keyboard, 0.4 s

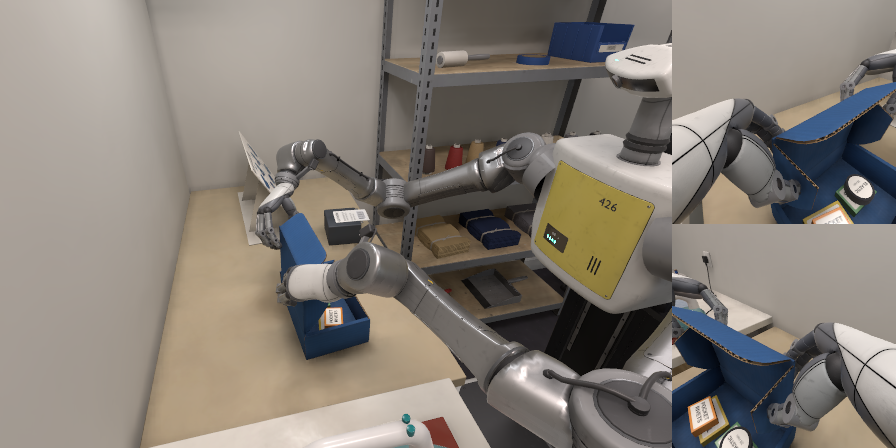R -128 515 784, 30 83 -46, -77 -8 -64, 41, tips 14 22 134, 25 79 136, 6 79 135, -11 79 131. L -59 515 593, -5 83 55, 100 7 -1, 41, tips 14 -22 134, 25 -79 135, 7 -79 135, -11 -79 131. Base. Camera 700, 0 51 86, 100 0 0

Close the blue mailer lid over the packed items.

R> d21 f9 w9 k3 q1 j9 x2 index 0 0 -1 L> d25 f10 w7 k4 j9 x3 thumb 0 -2 0
